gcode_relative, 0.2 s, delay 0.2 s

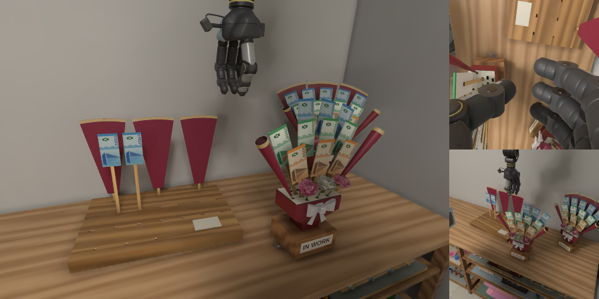R 746 -120 438, 1 -1 -100, 99 -11 1, 18, tips 0 -22 176, 30 19 178, 0 20 178, -30 19 178. Base. Camera 188 232 490, 82 -47 -33, -49 -87 3

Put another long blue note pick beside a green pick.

G91 G1 X24.8 Y40.0 Z-13.8 A0.1 B-1.1 C-1.0 S18.2
